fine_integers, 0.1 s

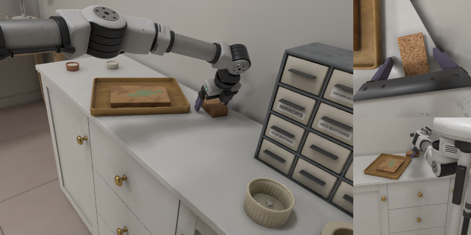R 703 -580 22, 48 10 -87, 34 -94 8, 100. Camera -108 -373 427, 86 -10 -49, -6 -99 9
70257,-57962,2233,-29807,-5560,-7988,10000

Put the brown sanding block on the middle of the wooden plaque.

70268,-57951,2277,-29810,-5572,-7991,6000
